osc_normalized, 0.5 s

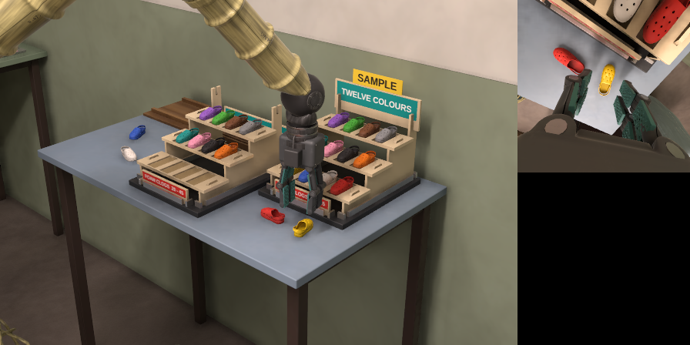R 672 -611 75, 0 1 -100, 34 -94 -1, 50. Base. Camera -283 -1617 793, 58 69 -43, 76 -65 -2

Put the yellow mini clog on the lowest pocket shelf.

[-0.001, -0.022, -0.071, 0.004, -0.005, 0.002, 0.11, 0.000, 0.000, 0.000]
